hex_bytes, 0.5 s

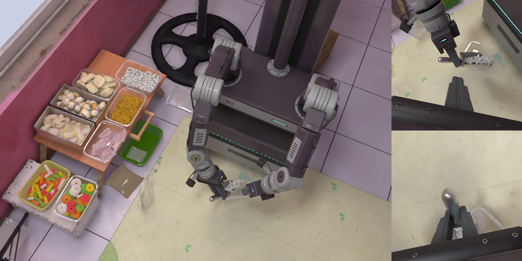R 174 1699 747, 42 87 -25, -76 49 44, 17. L 249 1550 696, -38 90 22, 87 27 41, 0. Camera 1835, 4 85 52, 100 -4 0

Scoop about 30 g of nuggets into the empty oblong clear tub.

7A272780EA41867500FFF800800800800800800FFF
